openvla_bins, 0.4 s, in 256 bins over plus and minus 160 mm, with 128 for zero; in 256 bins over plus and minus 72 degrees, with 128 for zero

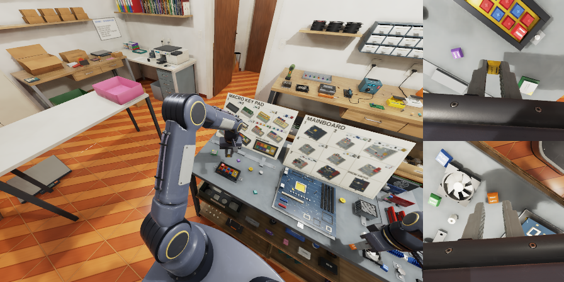R 558 384 518, 0 70 71, -99 8 -7, 24. L 97 77 795, 0 70 72, -100 0 0, 17. Base. Camera 695, 0 -70 -72

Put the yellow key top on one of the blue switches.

128 128 128 128 128 128 55 128 152 104 128 78 76 0 128 128 128
